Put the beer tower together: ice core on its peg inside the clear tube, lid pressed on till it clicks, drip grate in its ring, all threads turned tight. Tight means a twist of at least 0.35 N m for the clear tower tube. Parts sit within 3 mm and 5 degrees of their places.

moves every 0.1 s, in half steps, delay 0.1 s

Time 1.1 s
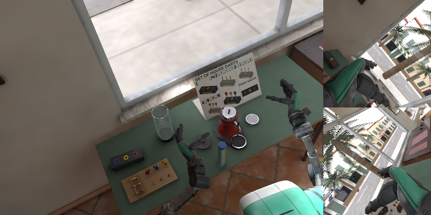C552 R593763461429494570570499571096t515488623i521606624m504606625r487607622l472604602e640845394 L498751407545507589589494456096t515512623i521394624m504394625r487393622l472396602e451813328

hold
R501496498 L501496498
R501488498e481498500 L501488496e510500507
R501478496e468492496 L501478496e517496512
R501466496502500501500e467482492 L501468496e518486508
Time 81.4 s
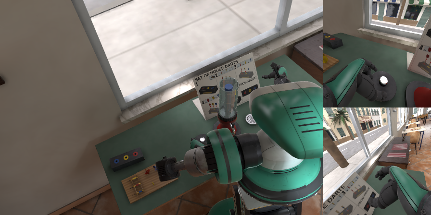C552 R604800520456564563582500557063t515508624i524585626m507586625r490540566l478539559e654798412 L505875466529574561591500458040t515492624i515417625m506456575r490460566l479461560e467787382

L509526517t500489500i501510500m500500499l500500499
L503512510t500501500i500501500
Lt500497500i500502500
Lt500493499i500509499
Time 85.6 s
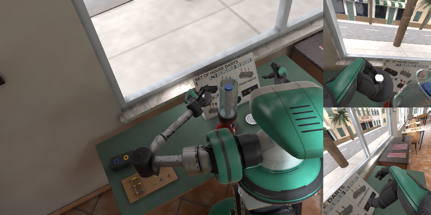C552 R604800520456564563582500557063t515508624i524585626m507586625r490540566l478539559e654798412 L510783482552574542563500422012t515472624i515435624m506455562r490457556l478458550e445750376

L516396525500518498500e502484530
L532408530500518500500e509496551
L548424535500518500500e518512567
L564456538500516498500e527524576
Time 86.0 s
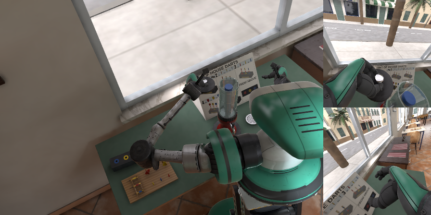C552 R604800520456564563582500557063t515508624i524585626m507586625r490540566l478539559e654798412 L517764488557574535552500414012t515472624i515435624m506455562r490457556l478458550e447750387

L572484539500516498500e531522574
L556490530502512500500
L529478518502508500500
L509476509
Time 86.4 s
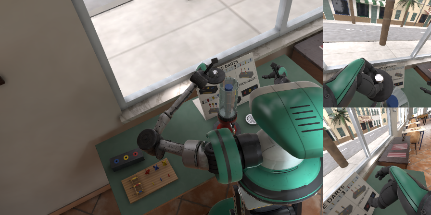C552 R604801520456564563582500557063t515508624i524585626m507586625r490540566l478539559e654798412 L528760494560574530543500410012t515472624i515435624m506455562r490457556l478458550e453752399

L502486502
hold
hold
hold
hold
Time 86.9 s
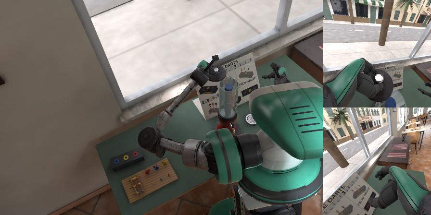C552 R604800520456564563582500557063t515508624i524585626m507586625r490540566l478539559e654798412 L529758494561574530543501410012t515472624i515435624m506455562r490457556l478458550e453752400

hold
L500500500
hold
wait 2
L519500491500502502500
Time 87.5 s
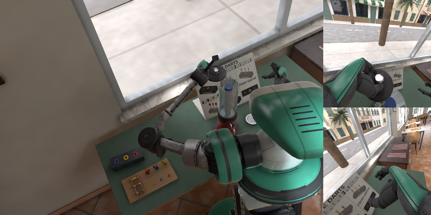C552 R604800520456564563582500557063t515508624i524585626m507586625r490540566l478539559e654798412 L529758495561574530543501410012t515472624i515435624m506455562r490457556l478458550e453752400

L537502480498502504500
L554506471498500504500
L560514470498498506500
L552524473498500506500
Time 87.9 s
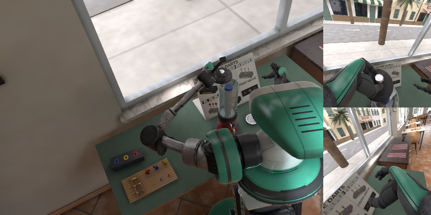C552 R604800520456564563582500557063t515508624i524585626m507586625r490540566l478539559e654798412 L538760489558576528543501410012t515472624i515435624m506455562r490457556l478458550e456754405

L539532481498500504500
L523534487498500504500
L510532495
L502522498
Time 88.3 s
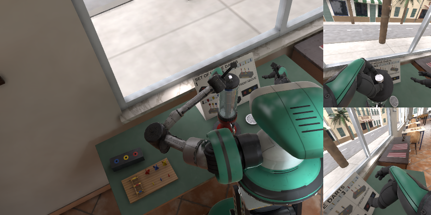C552 R604800520456564563582500557063t515508624i524585626m507586625r490540566l478539559e654798412 L544767486556578527543501410012t515472624i515435624m506455562r490457556l478458550e459757407

L500518500498500502500
L500514500
L502512500
L506508502502500498500
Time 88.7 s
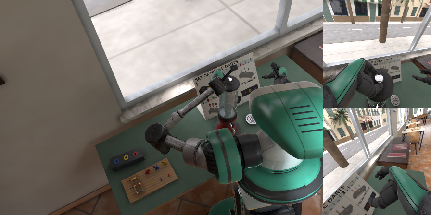C552 R604800520456564563582500557063t515508624i524585626m507586625r490540566l478539559e654798412 L544770486556579527543500410012t515472624i515435624m506455562r490457556l478458550e459758406

L510508505502500496500
L508510505505500492500
L504514502505500490500
L500516500503500492500
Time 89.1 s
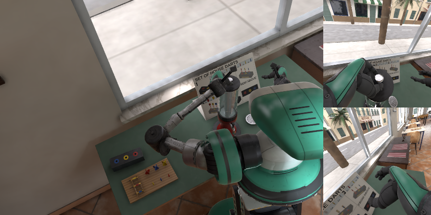C552 R603800520456564563582500557063t515508624i524585626m507586625r490540566l478539559e654798412 L545771487560575530543501410012t515472624i515435624m506455562r490457556l478458550e458760404

L500516500500500496500
L502516500500500498500t503460480
hold
L502514502
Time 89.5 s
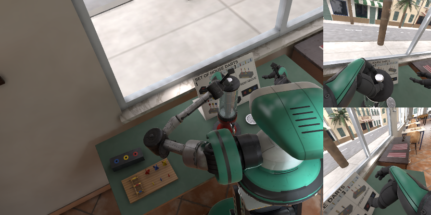C552 R604800520456564563582500557063t515508624i524585626m507586625r490540566l478539559e654798412 L544771486561573531543502410012t516472623i515435624m506455562r490457556l478458550e457760402

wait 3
L502516502
L502520502
L502524502
L502524502
L504524504t504460480i508540478
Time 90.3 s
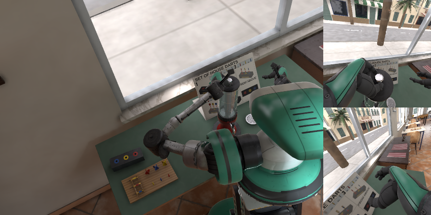C552 R604800520456564563582500557063t515508624i524585626m507586625r490540566l478539559e654798412 L544771486562572531543502410012t516472623i515435624m506455562r490457556l478458550e457760402

L504524504
hold
L504524504
hold
L504522504
L504514504e502496504
L504506504
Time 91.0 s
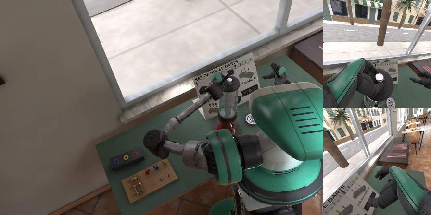C552 R604800520456564563582500557063t515508624i524585626m507586625r490540566l478539559e654798412 L544771486562572531543502410012t517471623i516434624m506455562r490457556l478458550e457760402

L504498504
L504492504
hold
L502494502
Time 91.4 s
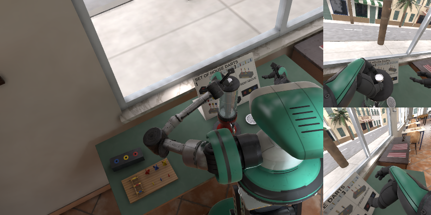C552 R604800520456564563582500557063t515508624i524585626m507586625r490540566l478539559e654798412 L544771486561573530543501410012t515472623i515435624m506455562r490457556l478458550e457759403

hold
L502494502
Lt506460480
Rt500498500i499503500m499495499
Rt500492501i496510501m498479490
Rt500485500i494516499m499465472
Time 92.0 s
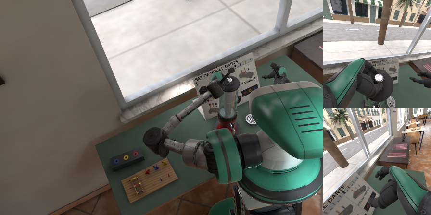C552 R604800520456564563582500557063t515505624i523590626m505577622r490540566l478539559e654798412 L544771486561573530543501410012t515472623i515435624m506455562r490457556l478458550e457759403

Rt500483499i494515498m500467458
Rt500488498i495510497m503481466
Rm501495481
Rm500499491
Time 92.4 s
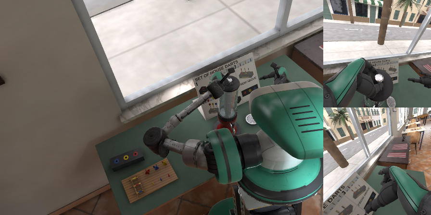C552 R604800520456564563582500557070t515488623i516603625m506544579r490540566l478539559e654798412 L544771486561573530543501410012t515472623i515435624m506455562r490457556l478458550e457759403

Rm500499495
hold
R500506498t500504501i499500500
R497528488498498500500 L502496502t507460480i508540479
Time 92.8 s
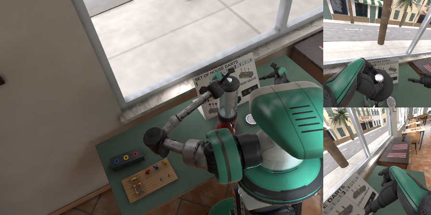C552 R603801520456564563582500557069t515489623i515602625m506543575r490540566l478539559e654798412 L544771486561573530543501410012t515472623i515435624m506455562r490457556l478458550e457759403

R496552476498496498500t500503501i500501500 L502500502t505472489i505528489
R494572462498494496500 Lt501493498i501507498
R495586450496494496500e519506449 L500492500t499500500i500499500
R498594442494494498500e524504445 L492472497t499501500i500498500
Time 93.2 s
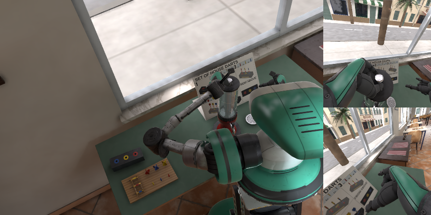C552 R602815512456566560580499560066t515491624i515602625m506543575r490540566l478539559e657800403 L544771486561573530543501410014t515473624i515433625m506455562r490457556l478458550e457759403

R500594440494492498500e522502443 L481448491t500501500i500499500
R498592438496492496500e516502445 L471436484t500501500i500498500
R496590436496492496500e511500449 L463430484500498500500t501508500i500493500m500501503r500501502l500501502
R494594439496492496500e505500454 L449430489500484498500t500511501i500489501m500501506r500501504l500501503
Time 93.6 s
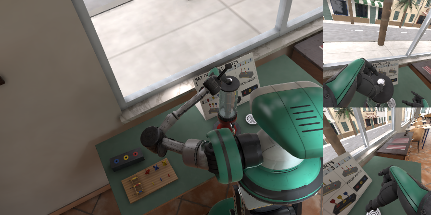C552 R602835499454570555577500564066t515492624i515601625m506543575r490540566l478539559e660800392 L539758484561573531544501410018t515476624i515430625m506456563r490458556l478458551e454753401

R491596447494494496500e496504464 L436448498502472496500i500492501m500500507r500503505l501502506
R485602459494494496500e483510477 L427498511504466496500m500500506r500501506l501501503
R478602474494492496500e470516492 L424548521504464496500t500501500m500500506r500500504l501502503
R468596496496492498500e457518509 L430580522504462496500r500500504l501501503
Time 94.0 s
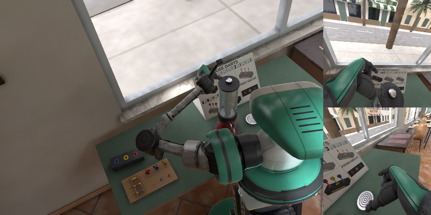C552 R599857490453573550573500568066t515492624i515601625m506543575r490540566l478539559e657802386 L524756486554571546563502423031t515485624i515422625m506456572r490459563l479460556e450751394

R465582512496494498500e452518523 L437594514504462496500r500500502l500501504
R473558518496496498500 L445598506504462496500r500500502l500500502
R481536515498498498500 L450600501504462496500r500500501l500500501
R491516509 L452600495504462498500
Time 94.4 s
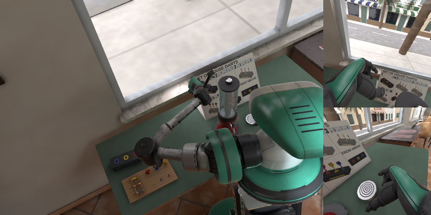C552 R593870492453575547571500571066t515492624i515601625m506543575r490540566l478539559e648805391 L511776489542567561582501443031t515485624i515422625m506456574r490460566l478461559e449757387

R498506504 L450598491502462498500e507532486
L451592489502464496500e507526488
L452580491504468496500e507524490
L460558493502476498500
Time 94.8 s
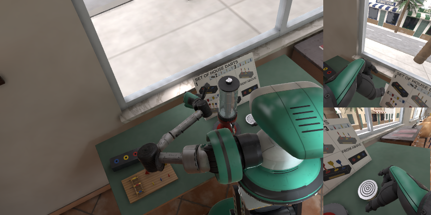C552 R592871493453575547571500571066t515492624i515601625m506543575r490540566l478539559e647805391 L500796487526565572594500466031t515485624i515422625m506456574r490460566l479461559e451763384

R500500500 L472538496502484500500
L486516499500492500500
hold
hold
